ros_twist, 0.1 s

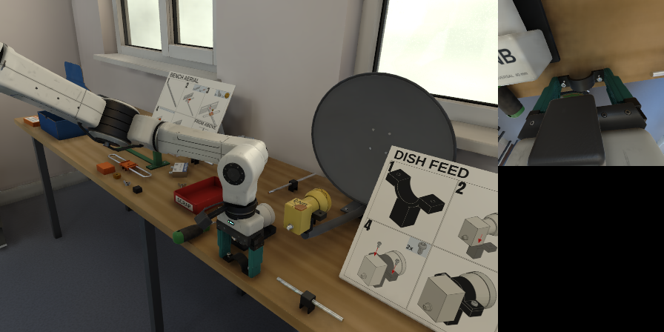R 691 -362 14, 0 0 -100, -12 -99 0, 83. Base. Camera 169 -772 526, 74 55 -39, 61 -79 2

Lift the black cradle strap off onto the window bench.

twist: {linear: {x: 0.000, y: 0.000, z: 0.000}, angular: {x: 0.00, y: 0.00, z: 0.00}}
gripper: {position: 0.094}
cmd_vel: {linear: {x: 0.000, y: 0.000}, angular: {z: 0.00}}
